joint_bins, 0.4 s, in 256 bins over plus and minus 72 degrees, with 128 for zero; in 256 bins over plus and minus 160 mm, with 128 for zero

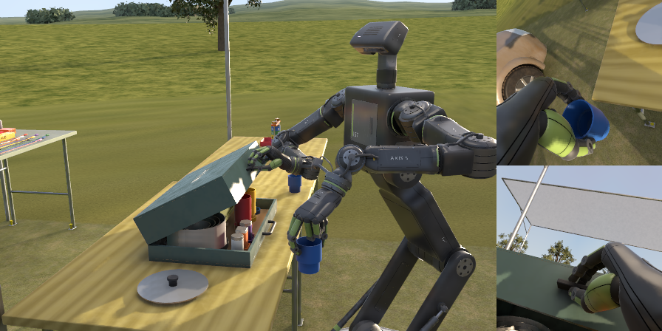R joints 44 44 -93 130 -65 -93 108, 444 -120 251, 94 11 -32, 34 -23 91, 2, tips 16 39 124, 24 56 125, 7 56 125, -10 43 56, -22 42 51. L joints 56 80 -59 105 60 -60 42, 489 442 193, 0 0 -100, -98 -22 0, 54, tips 15 -14 124, 24 -83 126, 6 -84 125, -10 -43 56, -22 -42 51. Torso joints 447. Base. Camera 951 1461 668, -29 -93 -24, -95 30 -2

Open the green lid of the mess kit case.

146 136 152 136 180 136 126 0 128 127 128 127 127 128 128 127 127 128 128 128 128 128 128 128 128 128 128 128 128 128 104 128 128 128 128 128 128 128 128 128 128 128 128 128 128 128 128 128 128 128
